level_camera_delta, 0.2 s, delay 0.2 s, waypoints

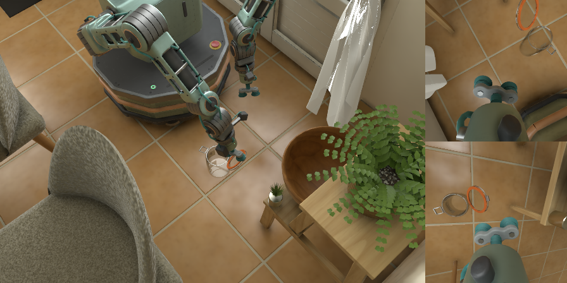R -6 1209 624, 25 96 -11, 82 -27 -51, 40. L 54 1249 896, 12 92 -38, -99 14 5, 40. Camera 1494, -6 87 49, 100 7 0

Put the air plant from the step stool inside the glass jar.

R528446418499502506500
